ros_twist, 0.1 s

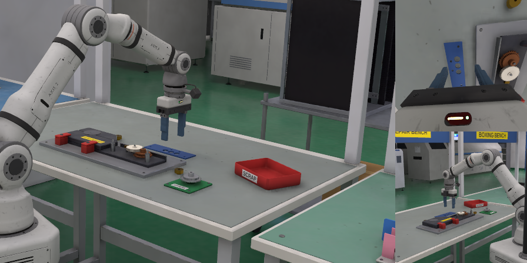R 648 148 66, 0 1 -100, -96 -28 0, 66. Camera -448 -1467 592, 57 78 -25, 81 -58 5

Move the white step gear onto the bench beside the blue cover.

twist: {linear: {x: -0.208, y: -0.006, z: 0.042}, angular: {x: 0.00, y: 0.00, z: 0.00}}
gripper: {position: 0.063}
